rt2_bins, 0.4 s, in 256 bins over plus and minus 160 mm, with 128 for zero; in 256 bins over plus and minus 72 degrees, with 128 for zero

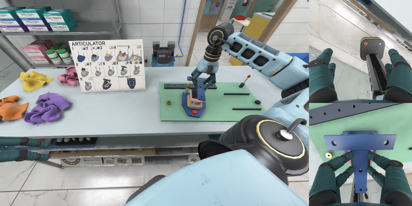R 350 -476 152, 0 0 -100, -70 -71 0, 26, tips 19 -21 130, 19 21 131, -19 21 131, -19 -21 130. L 350 216 214, 0 0 -100, 0 -100 0, 112, tips 19 66 131, 19 -66 131, -19 -66 131, -19 66 131. Base. Head -33 50. Camera 117 -44 512, 54 -35 -76, -55 -84 0

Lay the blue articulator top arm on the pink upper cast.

0 128 128 122 128 128 128 229 128 128 128 128 128 128 128 128 128 128 128 128 128 128 128 128 128 128 0 128 128 128 128 128 128 128 128 128 128 128 128 128 128 128 128 128
